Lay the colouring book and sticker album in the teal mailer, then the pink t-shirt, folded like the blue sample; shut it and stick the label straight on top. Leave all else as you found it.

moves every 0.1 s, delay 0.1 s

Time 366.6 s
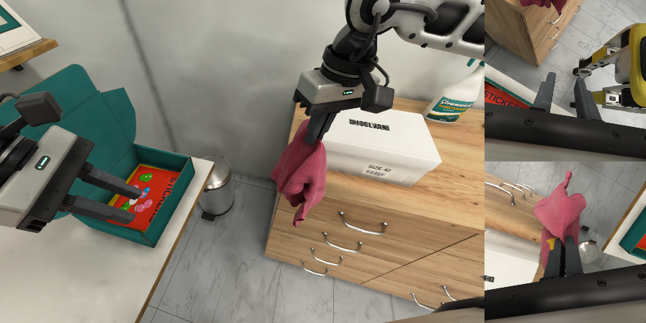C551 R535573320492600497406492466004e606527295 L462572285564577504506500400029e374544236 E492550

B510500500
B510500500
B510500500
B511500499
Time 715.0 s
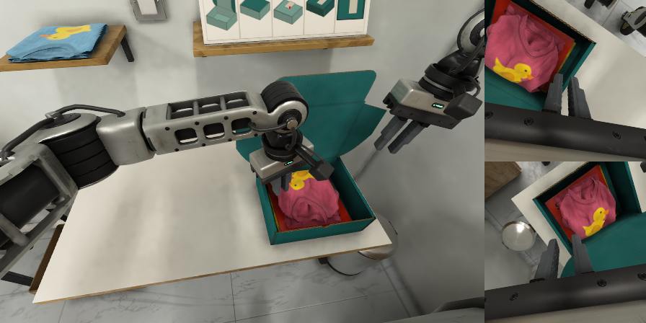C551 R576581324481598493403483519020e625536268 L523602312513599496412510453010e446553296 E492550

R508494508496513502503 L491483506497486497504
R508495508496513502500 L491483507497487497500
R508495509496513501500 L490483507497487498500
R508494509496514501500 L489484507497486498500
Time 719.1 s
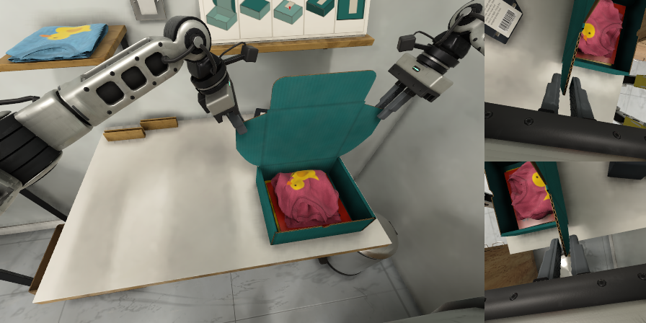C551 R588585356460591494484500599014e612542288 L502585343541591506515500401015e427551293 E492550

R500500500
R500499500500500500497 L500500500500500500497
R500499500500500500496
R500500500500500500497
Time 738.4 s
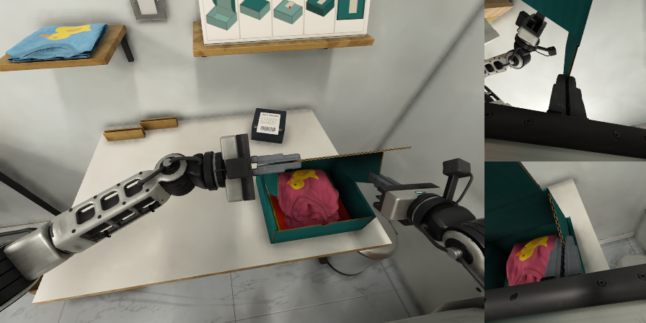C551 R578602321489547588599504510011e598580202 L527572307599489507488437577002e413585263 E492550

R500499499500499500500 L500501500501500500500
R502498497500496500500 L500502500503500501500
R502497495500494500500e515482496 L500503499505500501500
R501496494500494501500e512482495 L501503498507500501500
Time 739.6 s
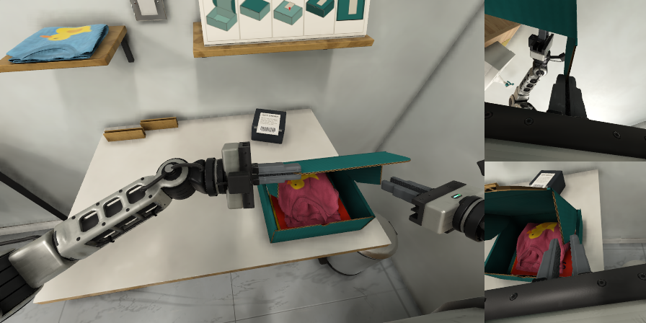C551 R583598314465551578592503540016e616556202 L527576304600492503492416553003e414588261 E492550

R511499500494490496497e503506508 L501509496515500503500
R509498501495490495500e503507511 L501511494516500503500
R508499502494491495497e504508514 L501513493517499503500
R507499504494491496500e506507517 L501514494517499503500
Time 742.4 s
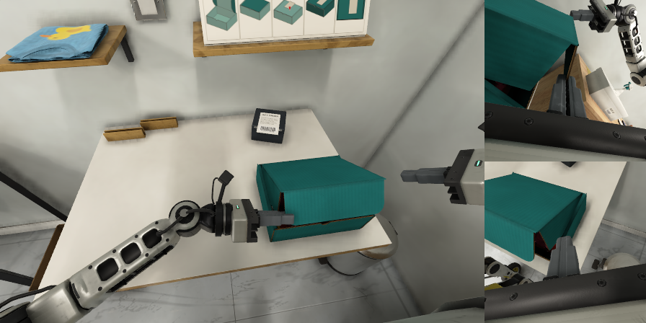C551 R591596317452572550572500569000e621561217 L528607297599511507512437423002e420598245 E492550

R500500501 L499512504516500503500
L499511504516500503500
L500509505516500503500
L500509504515500502500
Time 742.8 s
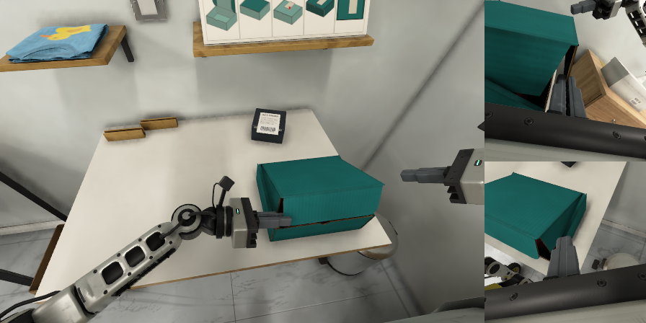C551 R591596317452572550572500569000e621561218 L528612298599513509514457411002e422599243 E492550

L500507503512500502500
L499505503508499502500
L500503502504499501500
hold
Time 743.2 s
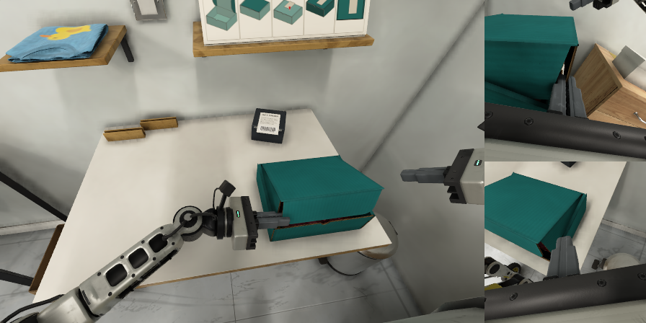C551 R591596317452572550572500569000e621561218 L528615300598513512515474405002e424600242 E492550

L500500500501500500500
R500500500
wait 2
L500501501502500500500
L499502501504500501500
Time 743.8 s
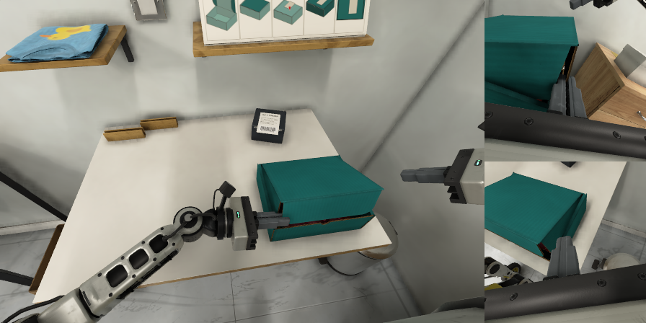C551 R591596317452572550572500569000e621561218 L528615300598513512515476404002e424600242 E492550

L499503501505500501500
L500504501505500501500
L500503501504500501500
L500504500504500501500
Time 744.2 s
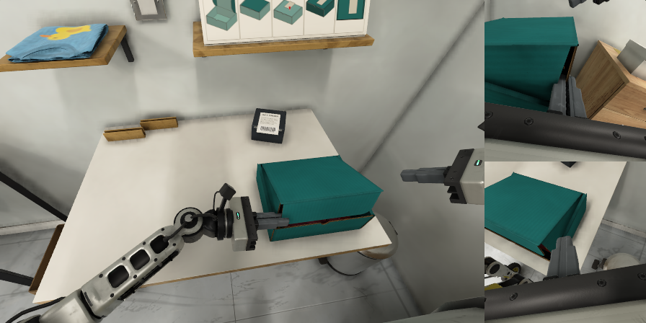C551 R591596317452572550572500569000e621561218 L528617300598514512515482403002e425600241 E492550

L500505500504500501500
L500505500503500501500
L500505500503500501500
L500505500503500501500
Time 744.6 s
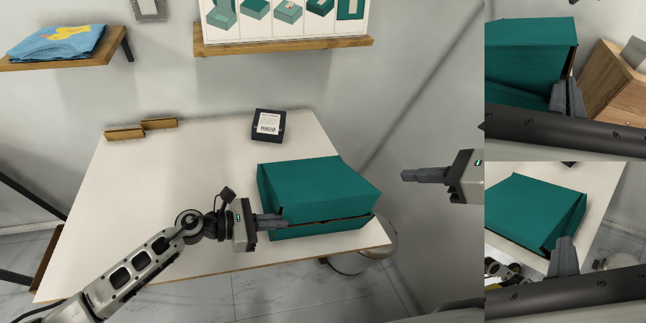C551 R591596317452572550572500569000e621561218 L528619300598514513515486402002e425601240 E492550

L500505500503500501500
L500504500
L500503500
hold
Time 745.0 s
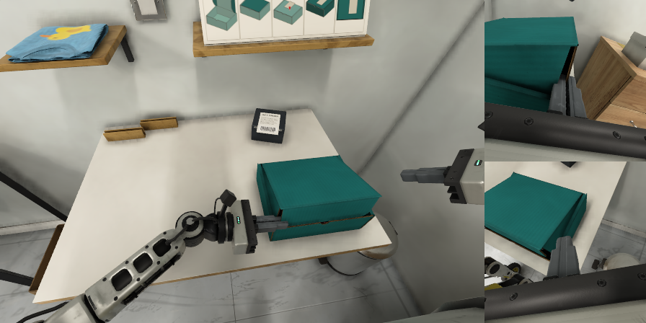C551 R591596317452572550572500569000e621561218 L528620300598514513515489402002e426601240 E492550

hold
L500500500
R499500500
R494501498e496507499
R487503497e492514498
R481503496e494510498
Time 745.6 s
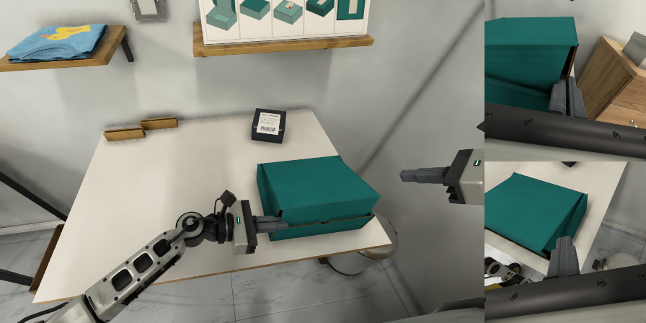C551 R590597317452572550572500569000e620562217 L528620300598514513515489402002e426601239 E492550

R477504496e497504498 L500500500501500500500
R476505496
R475505496
R475505497
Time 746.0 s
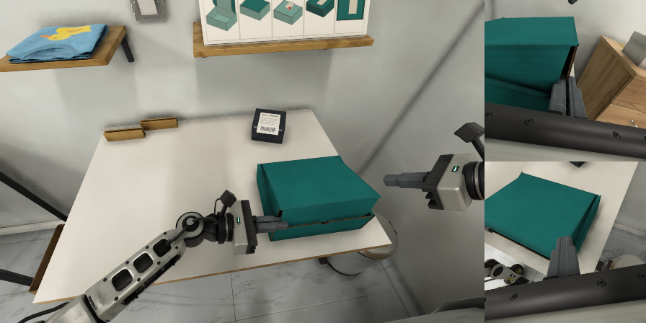C551 R579599315452572550572500569000e618566217 L528621300598514513515489402002e426601240 E492550

R476506498
R477508500
R478510503
R483510505
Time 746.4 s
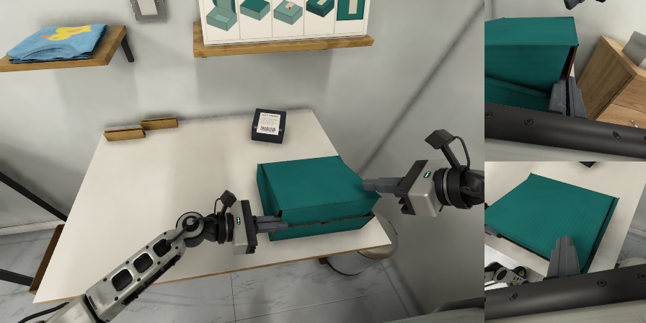C551 R568602315452572550572500569000e619567220 L528621300598514513515489402002e426601240 E492550

R489508505
R494505503
hold
hold
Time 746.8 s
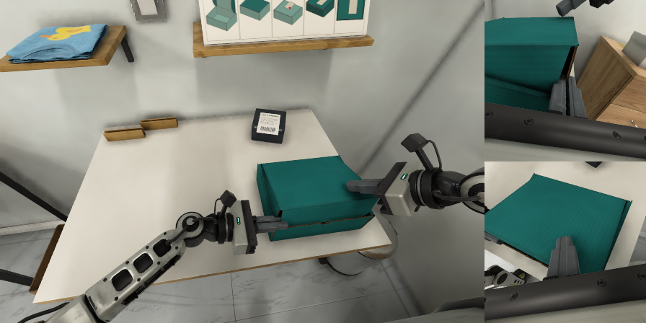C551 R564605316452572550572500569000e619568222 L528621300598514513515489402002e426601239 E492550

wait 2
R500502499
R500504498
R500504498
R500503499
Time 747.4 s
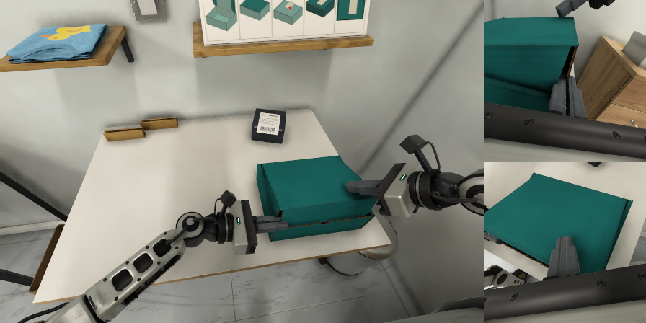C551 R564606316452572550572500569000e619568222 L528621300598514513515489402002e426601239 E492550

R500503500
R501503499
R500500500 L500500500500500500500
hold
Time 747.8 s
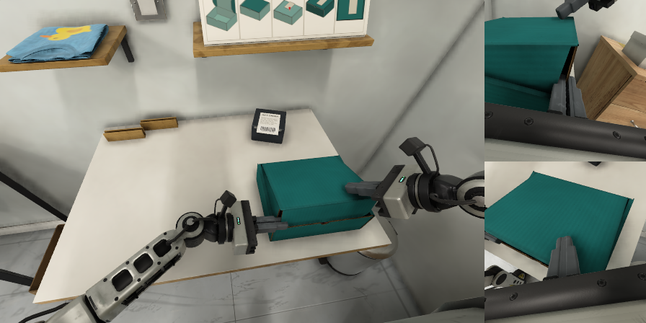C551 R564607316452572551572500569000e618568221 L528621300598514513515489402002e427601239 E492550

hold
hold
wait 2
L500500500500500500510
L500500500500500500506
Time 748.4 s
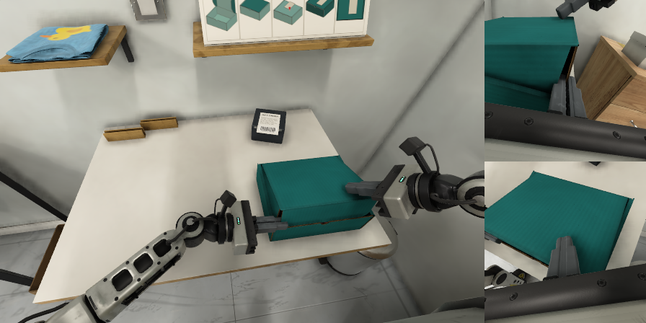C551 R564606316452572550572500569000e618568222 L528621300598514513515489402012e426601240 E492550

L500501500
hold
L500500499
L496499498
L492499498
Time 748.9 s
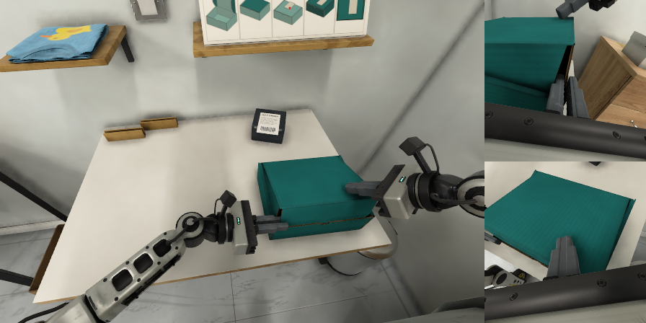C551 R564606316452572550572500569000e618568221 L528621300598514513515489402006e426601239 E492550

L488499498
L485498498
L482496498
L480495498
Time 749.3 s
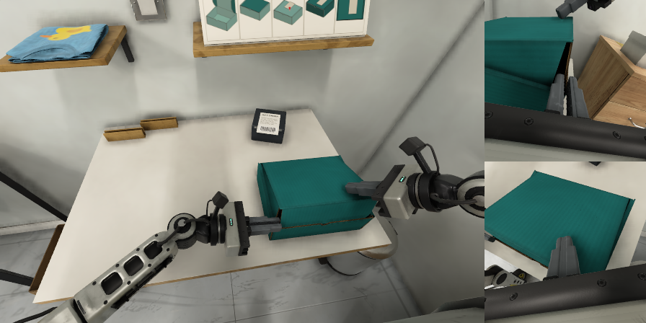C551 R564606316452572550572500569000e618568221 L522620299598514513515489402006e421600237 E492550

L482494498
L485494498
L492496499
hold
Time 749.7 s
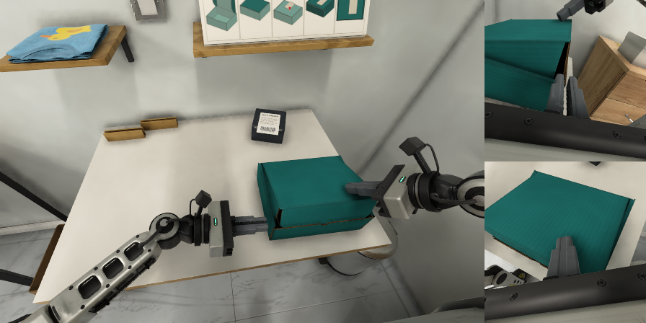C551 R564606316452572550572500569000e618568221 L515618298598514513515489402006e416599235 E492550

hold
hold
R501502500
R501504499
R501506499
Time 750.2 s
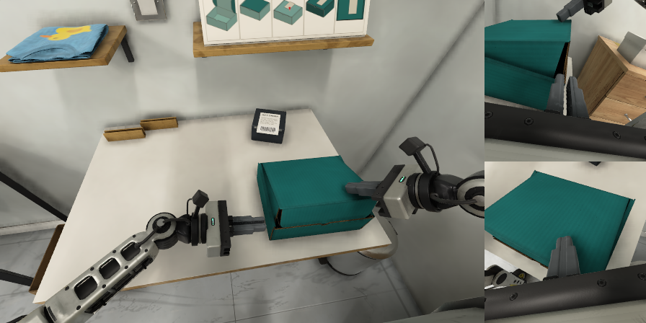C551 R564606316452572550572500569000e618568221 L514617298598514513515489402006e416599235 E492550

R501506498
R501508497
R501510497
R500507498
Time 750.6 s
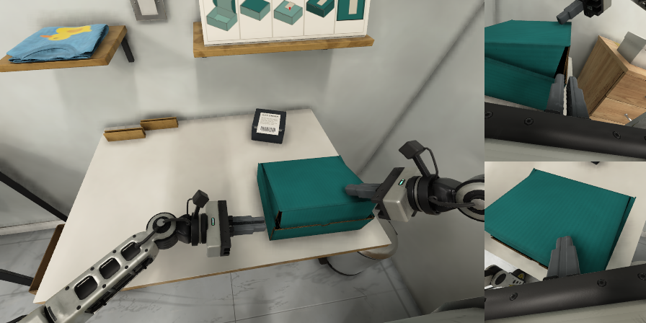C551 R564609315452572550572500569000e618569220 L514617298598514513515489402006e416599235 E492550

R500506498
R500506498
R501506499
R501506499
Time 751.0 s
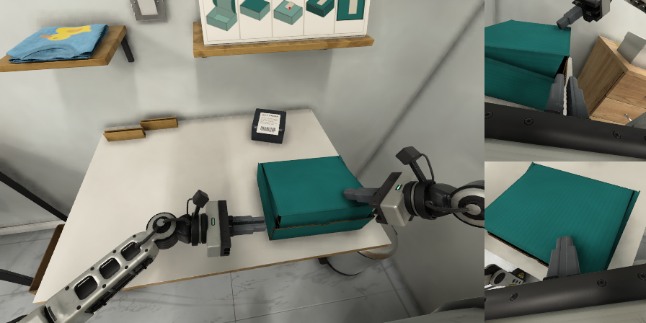C551 R564612314452572550572500569000e617570219 L514617298598514513515489402006e416599235 E492550

R500506499
R500506499
R500506499
R500506499
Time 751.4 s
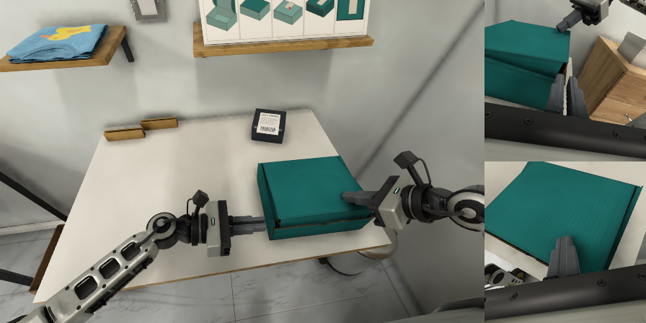C551 R564614314452572550572500569000e617570219 L514617298598514513515489402006e416599235 E492550

R500506499
R500506499
R500506499
R500506499
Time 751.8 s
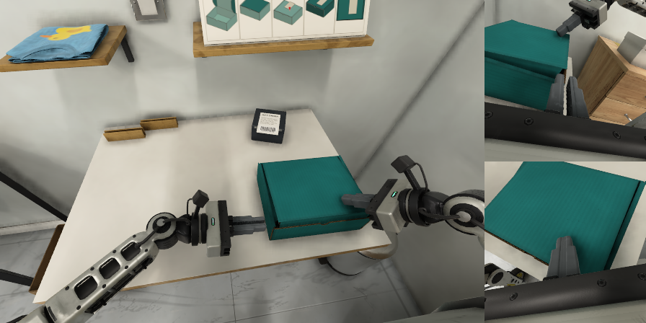C551 R564616313452572550572500569000e616571218 L514617298598514513515489402006e416599235 E492550

R500506500
R501506500
R501506500
R500506500
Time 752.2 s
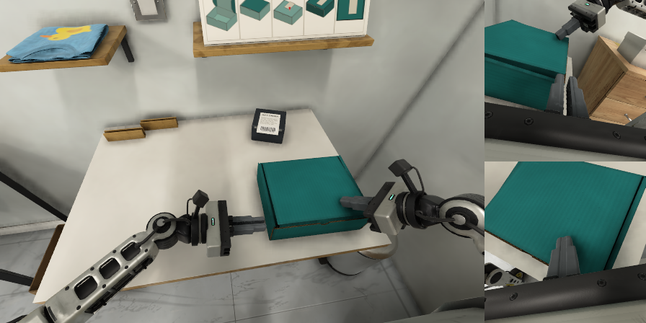C551 R565619313452572550572500569000e616571218 L514617298598514513515489402006e416599235 E492550

R500506500
R499505499
R498503498
R496502496499500500500
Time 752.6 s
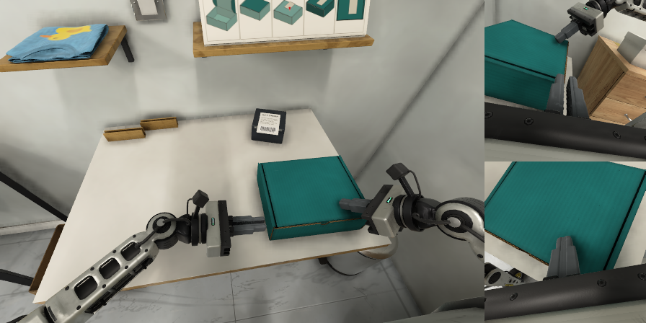C551 R565621313452572550572500569000e615572218 L514617298598514513515489402006e416599235 E492550

R495502496
R495501496
R496501496
R496501496
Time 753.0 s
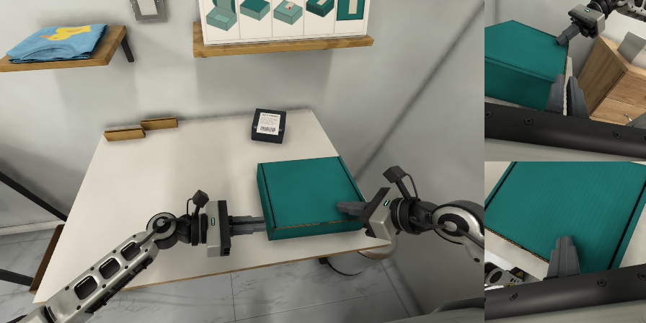C551 R563622311452572550572500569000e614572217 L514617298598514513515489402006e416599235 E492550

R496502496
R498504498
R499505499
hold
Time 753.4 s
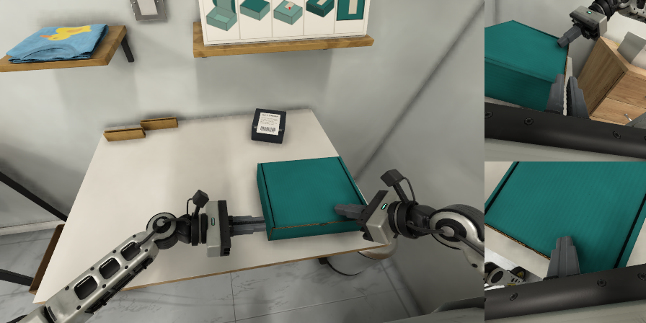C551 R561622310452572550572500569000e613573216 L514617298598514513515489402006e416599235 E492550

hold
R500501500
R500497500499500500514
R499490501
R498484502500500500529
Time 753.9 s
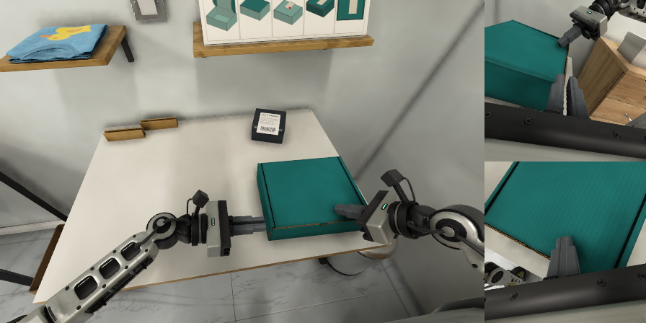C551 R561622310452572550572501569004e613573216 L514617298598514513515489402006e416599235 E492550

R498483503
R499484504
R499490503
R499496501
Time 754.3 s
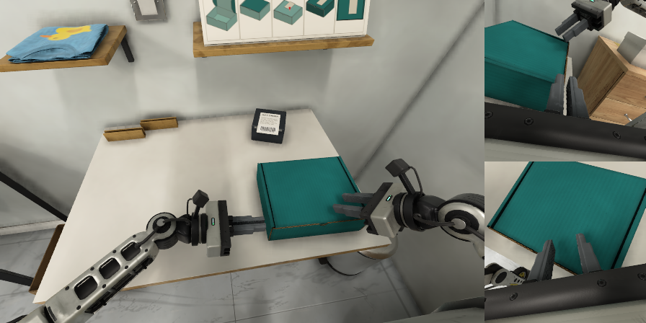C551 R561615311452572550572501569033e615572217 L514617298598514513515489402006e416599235 E492550

hold
hold
hold
R499500502501500501500
R495498505501501504500e500501502
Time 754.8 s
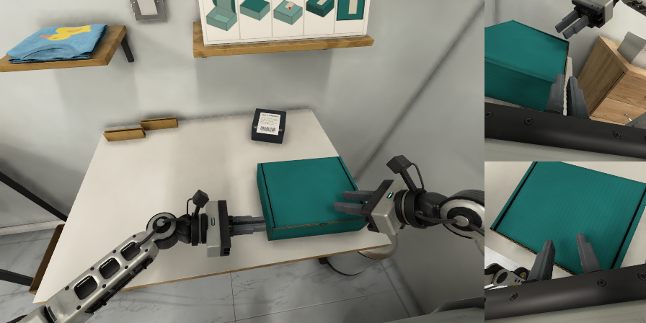C551 R560614311452572550572501569033e615572217 L514617298598514513515489402006e416599235 E492550

R489494510502503509500e498505504
R483491515503505515500e495510505
R479487520504507520500e493513507
R477482526505508524500e491516510
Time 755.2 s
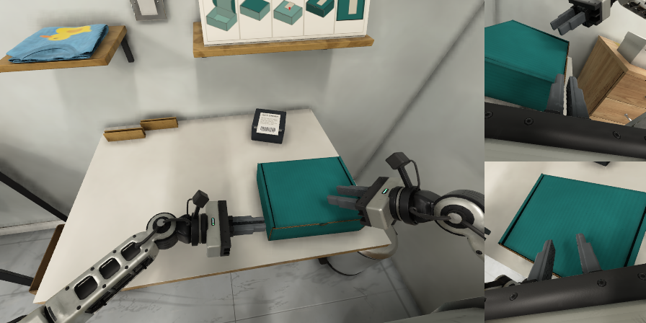C551 R556612316445563554575509566033e614574219 L514617298598514513515489402006e416599235 E492550

R477478532505510528500e489519513
R478474536505513531500e487520516
R482472540505515533500e485521519
R487471544503517536500e483521524
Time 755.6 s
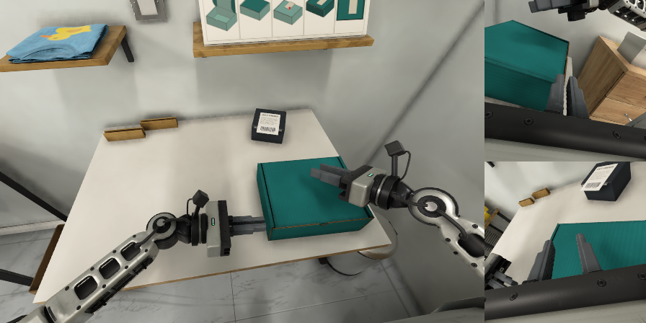C551 R546602329434533567575536555033e609582225 L514617298598514513515489402006e416599235 E492550

R491474547501518537500e481521528
R495480548498520537500e479520531
R498488548495521536500e477518534
R499497547491520534500e477514537
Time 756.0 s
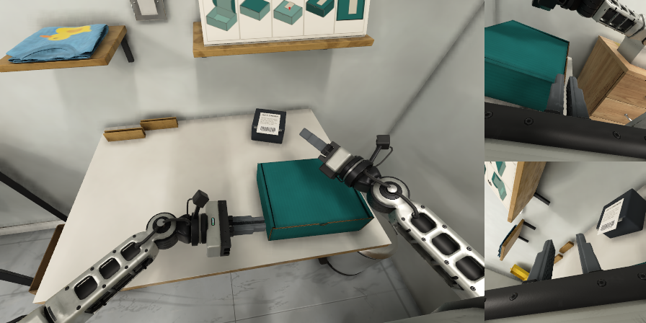C551 R541590352451496587553577534033e598593242 L514617298598514513515489402006e416598235 E492550

R496507544488520531500e477510539
R492516540485519527500e477506541
R488522535482518524500e477502541
R484527529480516519500e477499541
